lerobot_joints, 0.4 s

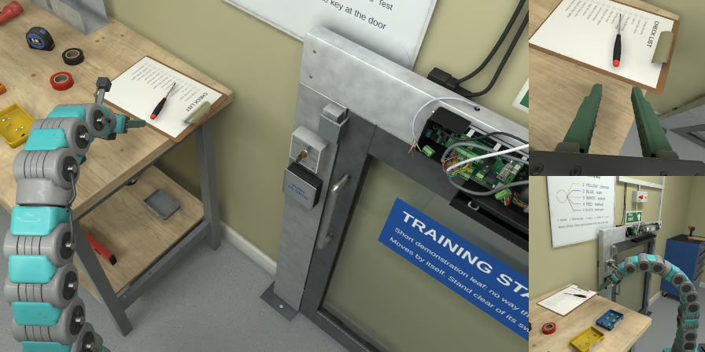R joints 9 2 -3 13 -6 25 -165, 609 -96 989, 67 -27 -69, -37 -93 0, 38. Torso joints 205. Camera -245 -322 1838, 61 -8 -79, -9 -100 4
{"j1.pos": 8.8, "j2.pos": 2.0, "j3.pos": -2.8, "j4.pos": 13.4, "j5.pos": -6.1, "j6.pos": 25.1, "j7.pos": -164.9, "grip.pos": 48, "t1.pos": 205.1}

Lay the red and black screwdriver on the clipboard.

{"done": true}
